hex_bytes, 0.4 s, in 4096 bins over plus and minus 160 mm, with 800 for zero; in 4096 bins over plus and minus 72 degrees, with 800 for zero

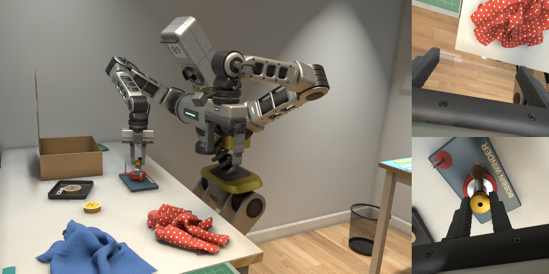R -227 392 1239, 0 100 0, 99 0 16, 25. L 51 229 823, 0 100 0, -50 0 87, 110. Base. Camera 477, 1 23 97, 100 -5 0

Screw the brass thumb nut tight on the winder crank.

7FF8098017F3805D75FFC800800800800800800000800800800
